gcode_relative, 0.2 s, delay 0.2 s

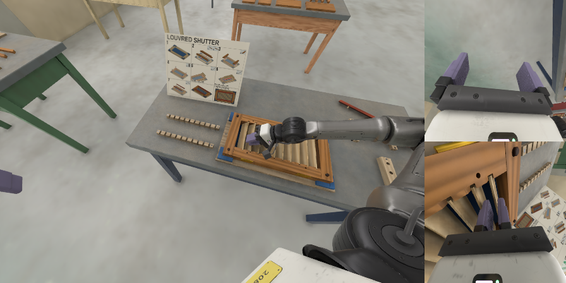R 391 -352 53, 54 46 -71, 54 46 71, 13. L 501 324 290, 0 0 -100, 0 -100 0, 94. Base. Head -33 60. Camera 216 -36 588, 42 -27 -87, -55 -84 0

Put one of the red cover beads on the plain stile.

T1 G91 G1 X-21.9 Y-44.7 Z11.3 A1.1 B7.4 C-7.1 S41.9
